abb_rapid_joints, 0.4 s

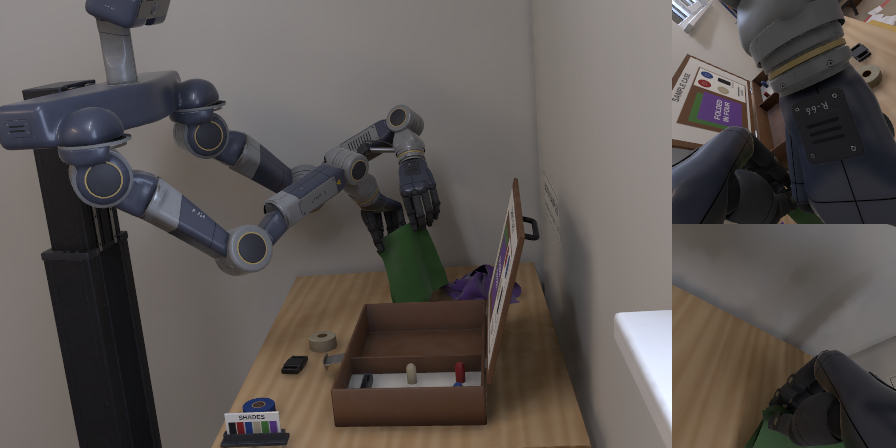R joints -37 55 -22 55 29 -70 -26, 457 279 139, 11 0 -99, 19 98 2, 0, tips 15 38 126, 23 53 126, 3 50 127, -13 47 122, -28 49 109. L joints 44 57 -42 74 74 -99 -67, 542 262 189, 10 2 -99, -22 97 -1, 1, tips 15 -36 125, 19 -52 126, 3 -51 126, -13 -47 122, -28 -49 109. Torso joints 604. Base. Camera 956 -1559 696, -30 92 -25, 95 28 -10
T_ROB_R: MoveAbsJ [-37.1,55.4,-21.9,54.9,29.1,-70.1,-25.7], vmax, fine, tool0;
T_ROB_R: g_MoveTo 0.0;
T_ROB_R: Set_thumb [15.5,37.8,125.8];
T_ROB_R: Set_index [23.0,53.2,126.3];
T_ROB_R: Set_middle [2.7,50.3,127.0];
T_ROB_R: Set_ring [-12.5,47.3,121.9];
T_ROB_R: Set_little [-27.8,49.1,109.4];
T_ROB_L: MoveAbsJ [44.0,57.2,-41.6,73.7,73.6,-98.6,-66.6], vmax, fine, tool0;
T_ROB_L: g_MoveTo 0.5;
T_ROB_L: Set_thumb [15.2,-36.3,124.8];
T_ROB_L: Set_index [19.4,-52.4,126.2];
T_ROB_L: Set_middle [3.0,-51.1,125.8];
T_ROB_L: Set_ring [-12.8,-47.3,121.8];
T_ROB_L: Set_little [-27.8,-49.3,108.8];
Set_torso [603.6];
Set_base [0.0,0.0,0.0];

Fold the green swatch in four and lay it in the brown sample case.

T_ROB_R: MoveAbsJ [-34.2,56.4,-21.2,60.3,34.8,-78.3,-33.1], vmax, fine, tool0;
T_ROB_R: Set_thumb [17.8,64.3,115.1];
T_ROB_R: Set_index [20.3,39.8,120.8];
T_ROB_R: Set_middle [4.5,40.8,122.0];
T_ROB_R: Set_ring [-12.5,47.2,121.9];
T_ROB_R: Set_little [-27.7,49.6,109.3];
T_ROB_L: g_MoveTo 0.0;
T_ROB_L: Set_thumb [16.9,-58.6,115.9];
T_ROB_L: Set_index [19.2,-37.7,120.0];
T_ROB_L: Set_middle [4.7,-45.2,122.7];
T_ROB_L: Set_ring [-12.8,-47.7,121.8];
T_ROB_L: Set_little [-27.8,-50.1,108.7];
